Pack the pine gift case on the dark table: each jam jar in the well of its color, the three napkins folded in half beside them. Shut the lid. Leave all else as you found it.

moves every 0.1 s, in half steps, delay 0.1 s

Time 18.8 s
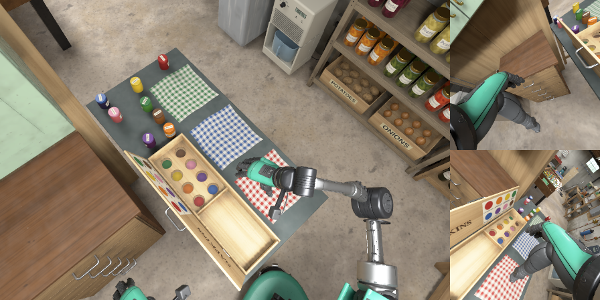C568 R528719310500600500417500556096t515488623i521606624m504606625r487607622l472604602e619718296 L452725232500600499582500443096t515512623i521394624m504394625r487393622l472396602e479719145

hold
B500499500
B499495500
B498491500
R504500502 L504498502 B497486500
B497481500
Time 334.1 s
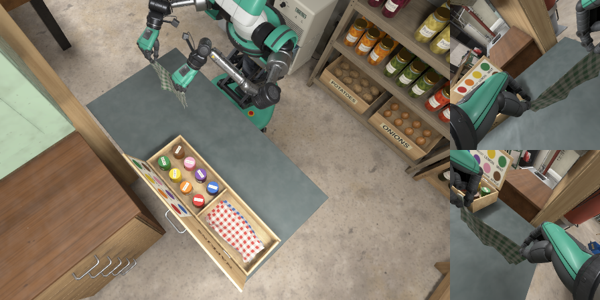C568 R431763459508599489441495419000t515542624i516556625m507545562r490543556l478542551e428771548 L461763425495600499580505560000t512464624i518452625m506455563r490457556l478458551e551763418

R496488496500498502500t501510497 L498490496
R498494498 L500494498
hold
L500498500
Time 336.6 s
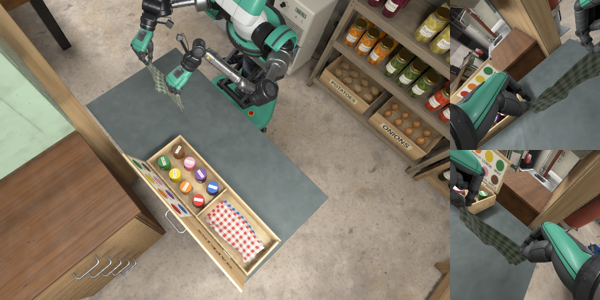C568 R425759453507599489442495419000t515543625i516557625m507545562r490543556l478542551e429768544 L455760419496600497580505560000t512464624i518452625m506455563r490457556l478458551e547760419

R472494470 L474494472
R478494474 L477494476498500500500
R483496481 L483494481
R489496487 L489496487
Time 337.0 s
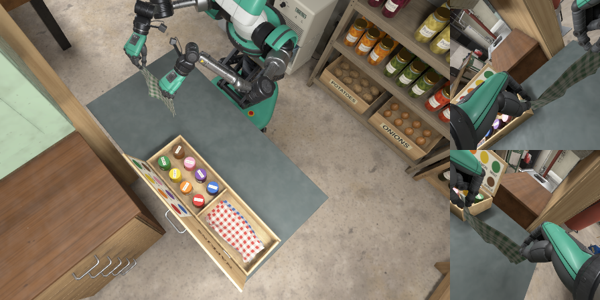C568 R420758447507599489442495419000t515543625i516557625m507545562r490543556l478542551e431765539 L450759413496600497581505559000t512464624i518452625m506455563r490457556l478458551e543758422

R494496494498500500500 L492496493
R498498498
hold
R500498500
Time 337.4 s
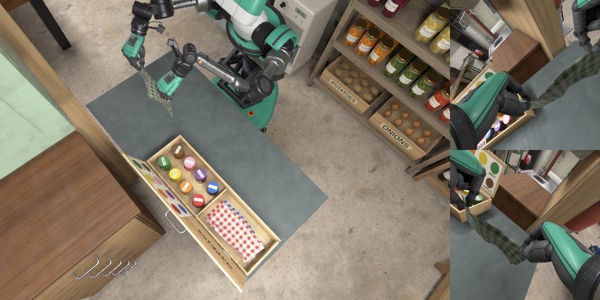C568 R419758446507599488442495419000t515543625i516557625m507545562r490543556l478542551e432764537 L449758412496600497581505559000t512464624i518452625m506455563r490457556l478458551e542757423

hold
hold
B500502500
B501506500
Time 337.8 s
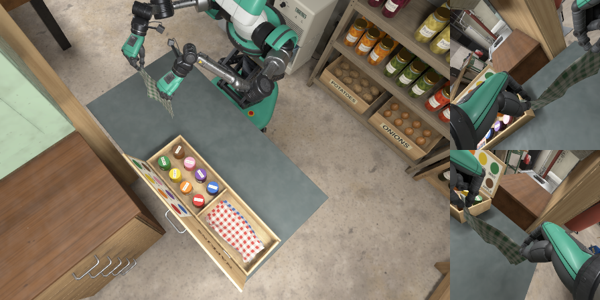C568 R419758445507599488442494419000t515543625i516557625m507545562r490543556l478542551e432764537 L449758412496600497581505559000t512464624i518452625m506455563r490457556l478458551e542757423

L502500498 B501513500
B502521500
B503528500
B503534500
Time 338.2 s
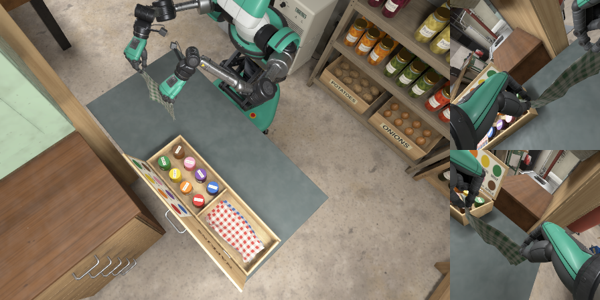C568 R422758441507599488442494419000t515543625i516557625m507545562r490543556l478542551e435764533 L452758407496600496581505559000t512464624i518452625m506455563r490457556l478458551e545757419

B503540500
L502498500 B504546500
B505551500
B505556500
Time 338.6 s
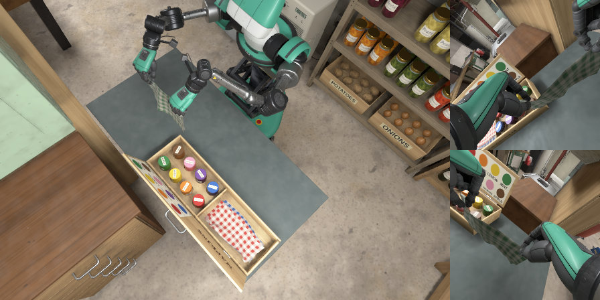C568 R434758427507599488442494419000t515543625i516557625m507545562r490543556l478542551e445764520 L464758393496600496581505559000t512464624i518452625m506455563r490457556l478458551e555757405

B506561500
B506565500
B506568500
B506570500
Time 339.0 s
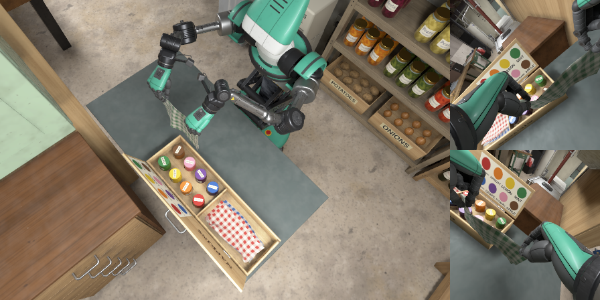C568 R450758405507599488442494419000t515543625i516557625m507545562r490543556l478542551e461764500 L480758371496600497581505559000t512464624i518452625m506455563r490457556l478458551e571757385

B507572500
B507573500
B507574500
B507574500
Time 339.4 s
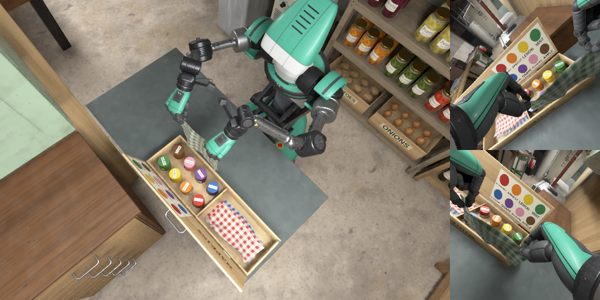C568 R469758381507599488442494419000t515543625i516557625m507545562r490543556l478542551e480764476 L499758347496600497581505559000t512464624i518452625m506455563r490457556l478458551e590757361

B507573500
B506571501
B506569501
B506566500
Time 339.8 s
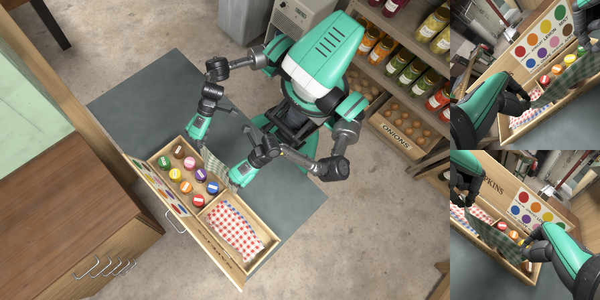C568 R486758359507599488442495419000t515543625i516557625m507545562r490543556l478542551e499764451 L516758325496600497581505559000t512464624i518452625m506455563r490457556l478458551e609757336

B506562500
B505557500
B505553500
B504548500
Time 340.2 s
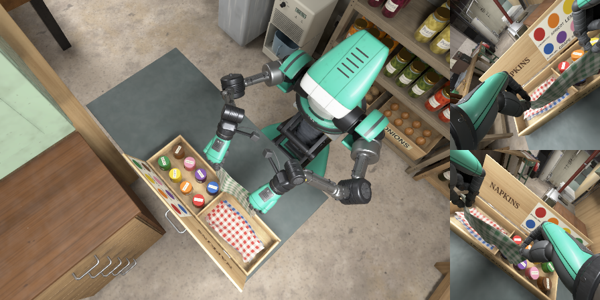C568 R505758335507599488442495419000t515543625i516557625m507545562r490543556l478542551e516764430 L535758302496600497581505559000t512464624i518452625m506455563r490457556l478458551e626757315

B504542500
B503536500
B503530500
B502523500
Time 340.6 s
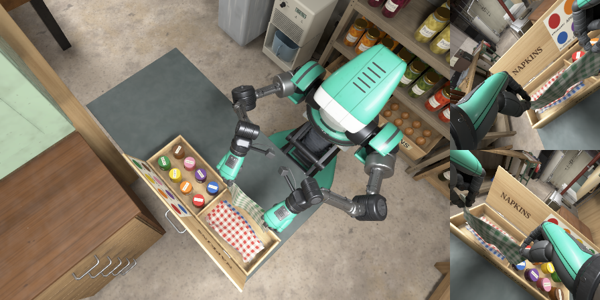C568 R516758322507599488442495419000t515543625i516557625m507545562r490543556l478542551e527764415 L546758288496600497581505559000t512464624i518452625m506455563r490457556l478458551e638757301

B502516500
B501509500
hold
hold
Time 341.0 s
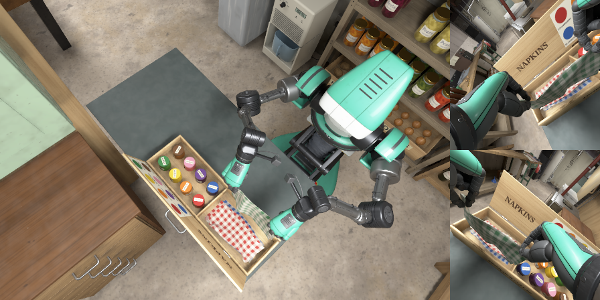C568 R519758317507599488442495419000t515543625i516557625m507545562r490543556l478542551e532764409 L549758283496600497581505559000t512464624i518452625m506455563r490457556l478458551e642757295

hold
hold
hold
hold
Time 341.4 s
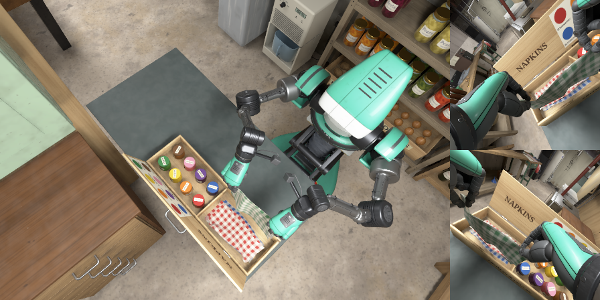C568 R519758318507599488442494419000t515543625i516557625m507545562r490543556l478542551e532764409 L549758284496600497581505559000t512464624i518452625m506455563r490457556l478458551e642757295

hold
hold
hold
R500504500 L502504500
R500508500 L502510502
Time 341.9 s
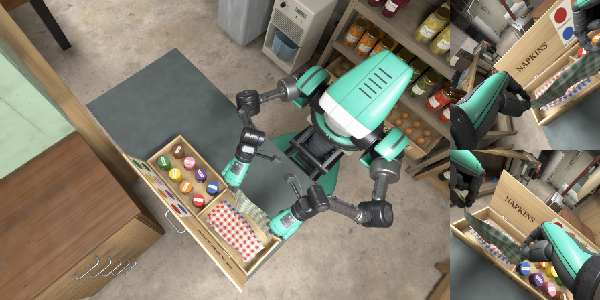C568 R519758317507599488442494419000t515543625i516557625m507545562r490543556l478542551e532764409 L549758284496600497581505559000t512464624i518452625m506455563r490457556l478458551e642757295

R500516500 L502518502
R502522500498500502500 L504522502498500502500
R502528500 L504528502
R500530500 L506530504500500502500
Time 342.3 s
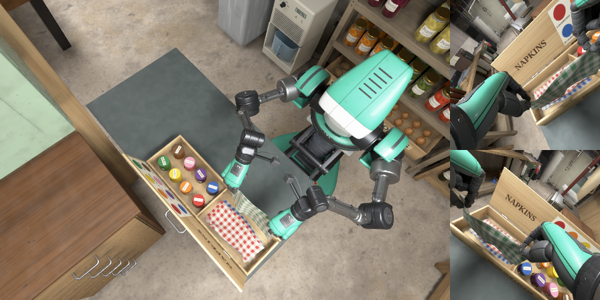C568 R519762317506599487442493419000t515543625i516557625m507545562r490543556l478542551e531767410 L550762284495600496581506559000t512464624i518452625m506455563r490457556l478458551e644760293

R500532498498500502500 L506534504500500502500
R500532498 L504532502498500502500
R500532500 L504532502498500502500
R500532500 L504532502
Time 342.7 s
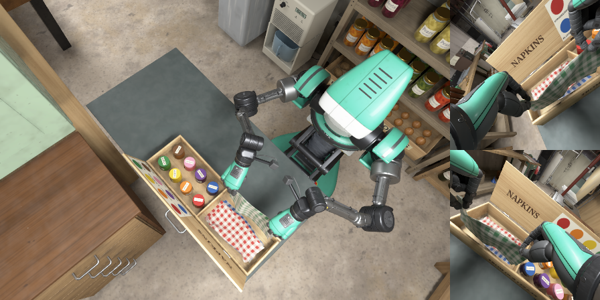C568 R519769317505599486442492419000t515543625i516557625m507545562r490543556l478542551e530772412 L550769284494600495580508559000t512464624i518452625m506455563r490457556l478458551e647764291

R500532500 L504534502
R500532500 L502534500
R500532500 L500532500
R498530500 L498532498
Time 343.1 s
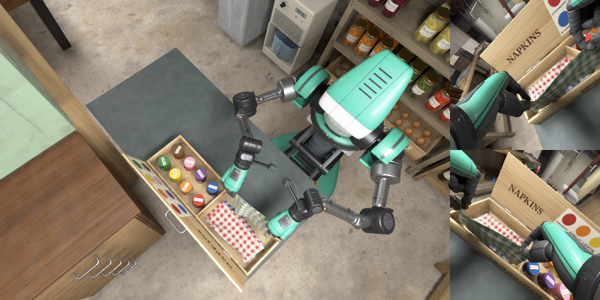C568 R519775317506599486442492419000t515543625i516557625m507545562r490543556l478542551e530776414 L551776285493600495580508559000t512464624i518452625m506455563r490457556l478458551e649769290

R494528496500500502500 L491526491
R489524489 L485522485
R483520485 L481518483e492500503
R481516483 L479516481500500502500e492498503
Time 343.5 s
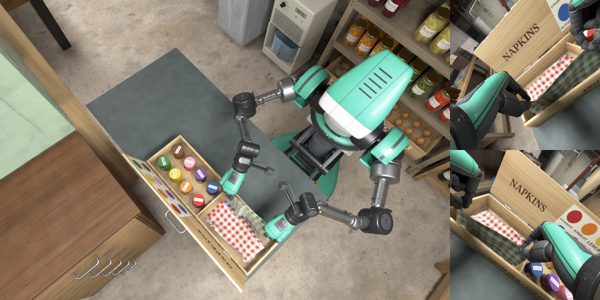C568 R518781316505599486442491419000t515543625i516557625m507545562r490543556l478542551e530779415 L549782283494600495580508559000t512464624i518452625m506455563r490457556l478458551e649772290

R483514485 L481512483
R487512487 L485510485
R491508491 L491506489
R494504494 L494504494
